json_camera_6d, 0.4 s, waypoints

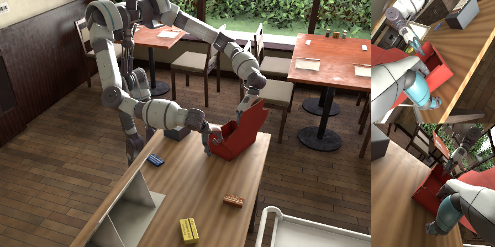R 148 129 1728, 20 89 40, 68 -42 60, 48, tips 19 12 152, 21 107 153, 9 55 93. L 341 5 1907, 18 91 38, 68 -39 62, 39, tips 22 -19 153, 22 -102 155, 9 -54 93. Base. Camera 1111, -1 -84 -54
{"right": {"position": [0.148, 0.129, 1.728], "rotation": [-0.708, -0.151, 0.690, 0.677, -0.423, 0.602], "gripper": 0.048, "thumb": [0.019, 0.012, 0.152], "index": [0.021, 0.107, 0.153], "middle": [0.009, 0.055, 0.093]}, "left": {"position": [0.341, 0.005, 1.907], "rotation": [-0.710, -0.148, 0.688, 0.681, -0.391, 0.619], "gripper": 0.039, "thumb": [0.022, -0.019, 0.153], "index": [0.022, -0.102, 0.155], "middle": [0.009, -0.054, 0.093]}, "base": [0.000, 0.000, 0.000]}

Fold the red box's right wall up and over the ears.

{"right": {"position": [0.141, 0.136, 1.722], "rotation": [-0.705, -0.156, 0.691, 0.684, -0.408, 0.605], "gripper": 0.033, "thumb": [0.019, 0.012, 0.152], "index": [0.026, 0.067, 0.146], "middle": [0.008, 0.055, 0.094]}, "left": {"position": [0.349, 0.008, 1.920], "rotation": [-0.712, -0.151, 0.686, 0.678, -0.403, 0.615], "gripper": 0.023, "thumb": [0.021, -0.020, 0.153], "index": [0.027, -0.064, 0.147], "middle": [0.009, -0.054, 0.092]}, "base": [0.000, 0.000, 0.000]}
